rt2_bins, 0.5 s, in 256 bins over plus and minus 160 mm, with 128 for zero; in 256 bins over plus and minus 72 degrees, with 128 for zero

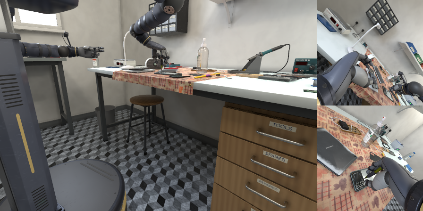R 549 -187 817, 9 -13 -99, 49 -85 16, 18, tips 15 30 125, 24 63 125, 6 64 125, -10 40 66, -21 39 60. L 471 230 904, 29 -96 0, -96 -29 0, 35, tips 15 -22 124, 24 -72 125, 6 -72 125, -10 -40 66, -22 -39 59. Base. Camera -283 -670 856, 82 49 -29, 52 -86 0

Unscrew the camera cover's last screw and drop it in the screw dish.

0 128 128 128 128 128 128 255 130 143 123 127 119 125 128 121 125 128 128 126 128 128 127 128 128 128 128 128 128 163 128 128 128 128 128 128 128 128 128 128 128 128 128 128 128 128 128 128
